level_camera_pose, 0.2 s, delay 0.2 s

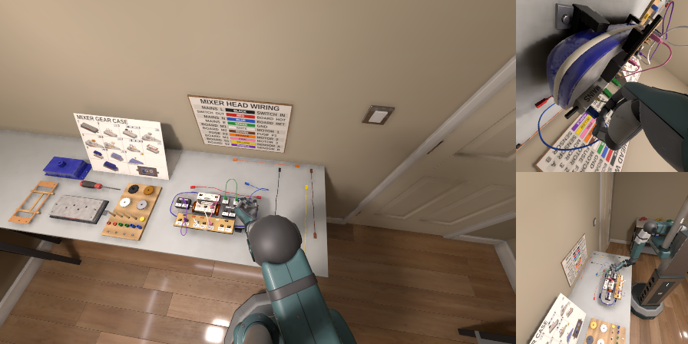R -34 810 375, 30 16 94, -95 12 29, 0, tips 18 39 107, 19 51 109, 6 45 63. Base. Head 82 58. Camera 931, 0 85 53, 100 0 0
R491703344530516594405512529000t500500500i500500500m500500500 B500500500 E500500

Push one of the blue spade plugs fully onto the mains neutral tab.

R491703344531516594405512529010t500490499i498514500m500498508
